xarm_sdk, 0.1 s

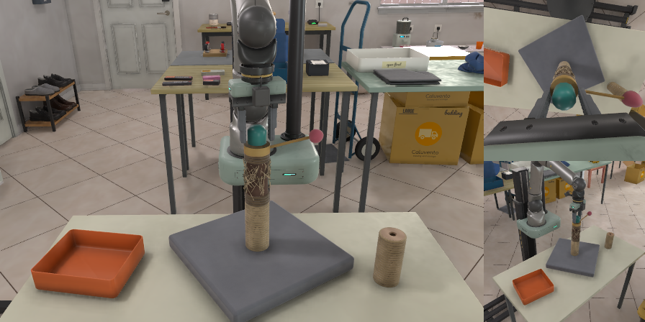R 490 1 321, 0 0 -100, -20 98 0, 51. Base. Camera 1335 -32 641, -91 0 -41, 1 100 -2
arm.set_servo_cartesian([489.9, 0.7, 320.6, 179.9, -0.1, -168.6])
arm.set_gripper_position(397)
base.move(0.0, 0.0, 0.0)

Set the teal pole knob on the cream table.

arm.set_servo_cartesian([489.9, 0.7, 318.6, 179.9, -0.1, -171.6])
